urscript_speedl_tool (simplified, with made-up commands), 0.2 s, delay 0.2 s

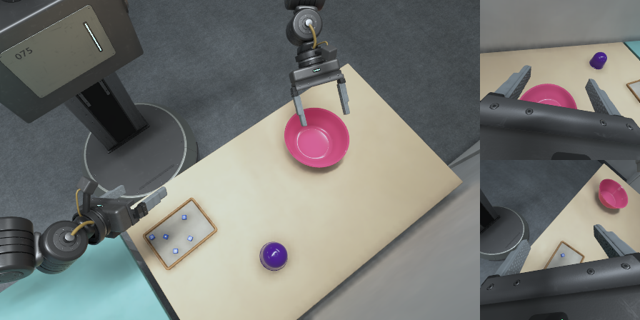R -216 739 188, 42 65 63, 89 -43 -15, 110. L 207 744 379, 27 45 -85, -96 9 -26, 95. Base. Camera 957, 0 94 34, 100 -1 0

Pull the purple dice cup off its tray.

right: speedl(in_tool([0.000, 0.000, 0.000, 0.00, 0.00, 0.00]), a=5)
right: rq_move(0)
left: speedl(in_tool([-0.036, 0.128, 0.186, -0.18, -0.03, 0.00]), a=5)
left: rq_move(35)
set_base([0.000, 0.000, 0.00])
